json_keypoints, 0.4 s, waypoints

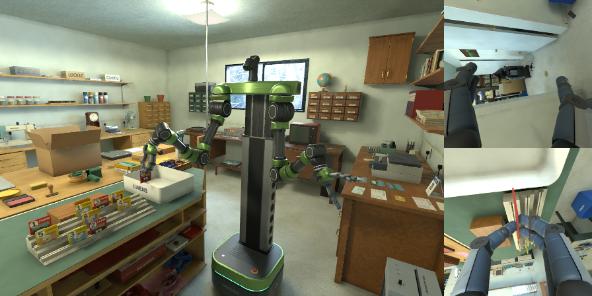R 669 -298 190, 41 9 -91, -4 100 9, 0, tips 0 -9 145, 12 7 146, -12 7 146. L 369 637 196, 55 78 -31, -18 -25 -95, 126, tips 0 75 145, 12 -74 147, -12 -74 147. Base. Camera 1413 747 587, -79 -57 -22, -58 81 1
{"right": {"points": [619.5, -309.3, 298.6, 669.2, -307.8, 189.0, 668.5, -287.9, 190.8], "thumb": [0.0, -8.5, 144.6], "index": [11.5, 7.1, 146.0], "middle": [-11.5, 7.0, 146.3]}, "left": {"points": [303.5, 544.0, 232.9, 356.0, 618.8, 126.2, 382.0, 655.9, 265.1], "thumb": [0.0, 75.2, 145.4], "index": [11.5, -74.1, 146.5], "middle": [-11.5, -74.1, 146.5]}, "base": [0.0, 0.0, 0.000]}

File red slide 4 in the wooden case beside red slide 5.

{"right": {"points": [478.0, -397.4, 298.0, 530.2, -395.7, 189.5, 529.4, -375.8, 191.3], "thumb": [0.0, -0.8, 141.2], "index": [11.5, 1.5, 144.1], "middle": [-11.5, 0.7, 143.5]}, "left": {"points": [303.4, 543.7, 233.1, 355.8, 618.6, 126.4, 381.9, 655.6, 265.3]}}
